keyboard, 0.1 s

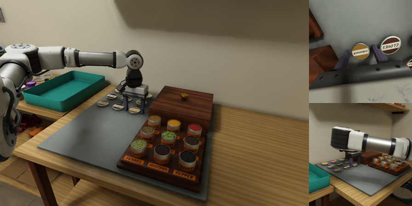R -69 418 697, 0 100 0, -95 0 32, 66. Base. Camera 1302, 2 48 88, 100 -5 0

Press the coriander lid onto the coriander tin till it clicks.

> x31
